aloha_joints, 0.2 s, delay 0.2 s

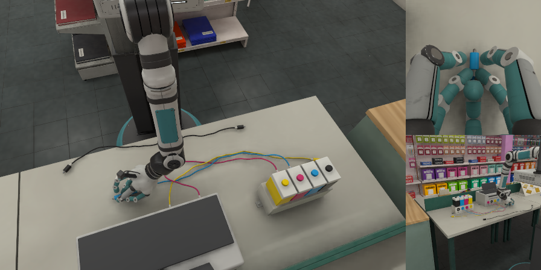R joints -6 87 80 97 -48 127, 580 -132 15, 14 -73 -67, -67 43 -60, 24, tips 0 -29 147, 27 -8 147, 7 7 146, 12 -17 93, -7 -4 146. Torso joints 940. Camera 920 45 897, -51 13 -85, 19 98 4
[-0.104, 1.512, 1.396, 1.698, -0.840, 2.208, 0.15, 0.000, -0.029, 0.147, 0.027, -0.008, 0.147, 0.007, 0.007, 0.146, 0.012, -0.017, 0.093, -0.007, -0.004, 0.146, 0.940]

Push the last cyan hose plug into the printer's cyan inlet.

[-0.113, 1.368, 1.644, 1.437, -0.811, 2.348, 0.06, 0.000, -0.028, 0.147, 0.027, -0.008, 0.147, -0.002, -0.001, 0.139, 0.013, -0.017, 0.093, 0.001, 0.002, 0.140, 0.940]
